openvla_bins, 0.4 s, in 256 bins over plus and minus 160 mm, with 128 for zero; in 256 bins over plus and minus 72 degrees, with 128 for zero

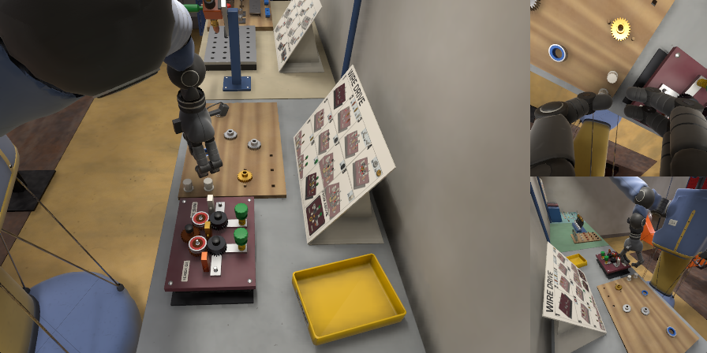R -161 -30 903, -1 70 71, 49 62 -61, 18, tips 0 -21 158, 15 20 160, -15 20 160. Base. Camera 730, 1 -71 -71

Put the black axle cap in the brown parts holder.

121 166 56 128 158 158 32 128 128 128 128 129 128 128 129 128 128 128 128
